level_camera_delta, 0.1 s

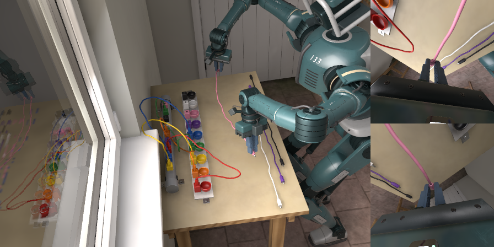R 37 1062 1537, -2 96 26, -93 -12 36, 12. L 127 1063 1003, 1 96 -27, 85 13 50, 12. Base. Camera 1182, -8 67 74, 99 11 0

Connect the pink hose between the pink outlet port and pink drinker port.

R456489513486510506488 L480492529513489508489 B500500500
